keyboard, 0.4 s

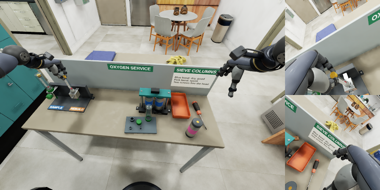R 325 315 350, 0 100 0, 8 0 100, 96, tips 15 -12 123, 21 106 124, 4 106 125, -13 107 122, -28 104 102. L -439 419 522, 11 99 2, 0 2 -100, 2, tips 14 -35 124, 16 -61 125, 7 -45 63, -10 -43 56, -22 -41 51. Base. Camera 1518, 0 74 67, 100 0 0

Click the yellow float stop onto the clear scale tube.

L> x2
